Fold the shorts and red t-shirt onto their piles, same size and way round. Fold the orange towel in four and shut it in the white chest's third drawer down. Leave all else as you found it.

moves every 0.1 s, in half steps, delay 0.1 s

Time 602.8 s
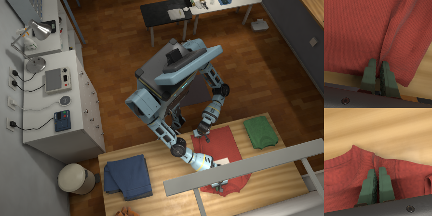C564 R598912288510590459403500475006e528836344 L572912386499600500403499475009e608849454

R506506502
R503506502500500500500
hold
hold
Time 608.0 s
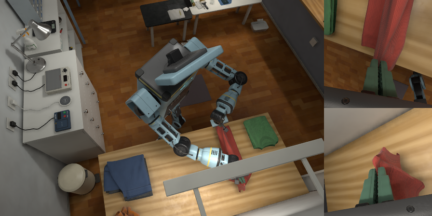C564 R632873297548578460413543477003e532830343 L607874396535593509410536476003e629819457

R498480499501500496500 L497476500504500485500e497472472
R501476498501500496500 L498476499504500485500e497472475
R501478498 L497482500503500487500e495474478
L499492502
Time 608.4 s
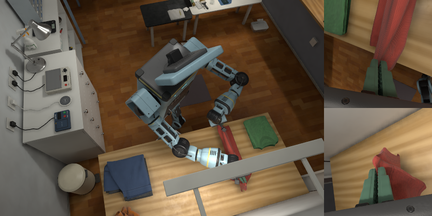C564 R632867297551576460414546478003e531831342 L607869396544589511414546478003e629812451

L500496500
R500500500
hold
hold
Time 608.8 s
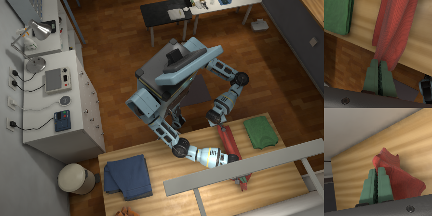C564 R632867297551576460414546478003e530830341 L607868396546588512415547478003e628810450

hold
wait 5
R500502500 L498502499
R496508499500500497500 L496508499501500498500e496496492
R491514498501500496500 L491514498e496494486
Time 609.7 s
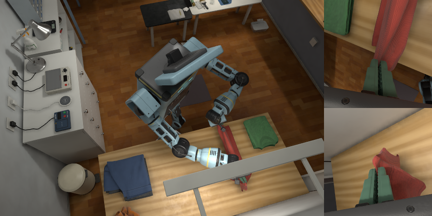C564 R632867297552576460414546478003e530830341 L606868396546588512415547478003e628810450

R488520496502500497500 L488518496501500498500e492494484
R488522496502500497500 L485522496501500496500e490496480
R487520494504500495500 L485522496501500496500e487490474
R482528496504498495500 L482528496502500497500e487488472
